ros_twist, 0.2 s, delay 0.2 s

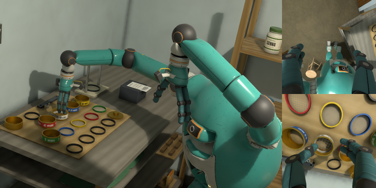R 435 -584 877, -1 -1 -100, 61 79 -1, 57, tips 0 -38 146, 12 36 147, -12 37 146. L 423 121 1205, 0 0 -100, 0 -100 0, 126, tips 0 75 145, 12 -74 147, -12 -74 147. Base. Camera 1266 1095 1774, -55 -74 -39, -83 54 15

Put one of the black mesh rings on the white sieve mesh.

right_twist: {linear: {x: -0.022, y: 0.211, z: -0.003}, angular: {x: -0.02, y: 0.01, z: -1.18}}
right_gripper: {position: 0.058}
right_thumb: {thumb_x: 0.000, thumb_y: 0.000, thumb_z: 0.000}
right_index: {index_x: 0.000, index_y: 0.000, index_z: 0.000}
right_middle: {middle_x: 0.000, middle_y: 0.000, middle_z: 0.000}
left_twist: {linear: {x: 0.000, y: 0.000, z: 0.000}, angular: {x: 0.00, y: 0.00, z: 0.00}}
left_gripper: {position: 0.126}
left_thumb: {thumb_x: 0.000, thumb_y: 0.000, thumb_z: 0.000}
left_index: {index_x: 0.000, index_y: 0.000, index_z: 0.000}
left_middle: {middle_x: 0.000, middle_y: 0.000, middle_z: 0.000}
cmd_vel: {linear: {x: 0.000, y: 0.000}, angular: {z: 0.00}}
